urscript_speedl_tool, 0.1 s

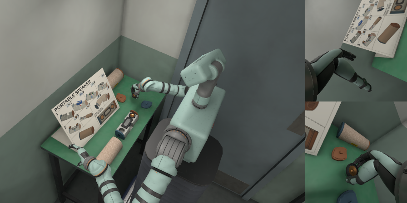R 91 1182 1175, 0 100 0, -51 0 86, 37, tips 13 11 105, 18 62 105, 3 60 106. L -185 1129 646, -58 79 19, 46 51 -72, 81, tips 13 10 103, 18 -89 104, 3 -89 105. Base. Camera 1263, 13 72 69, 98 -18 0

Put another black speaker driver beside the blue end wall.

speedl(in_tool([0.141, -0.141, -0.103, 0.08, -0.01, -0.25]), a=5) # right
rq_move(185) # right
set_thumb([-0.001, 0.010, -0.010]) # right
set_index([-0.009, -0.010, -0.010]) # right
set_middle([-0.001, -0.010, -0.010]) # right
speedl(in_tool([0.000, 0.000, 0.000, 0.00, 0.00, 0.00]), a=5) # left
rq_move(0) # left
set_thumb([0.000, 0.000, 0.000]) # left
set_index([0.000, 0.000, 0.000]) # left
set_middle([0.000, 0.000, 0.000]) # left
set_base([0.000, 0.000, 0.00])
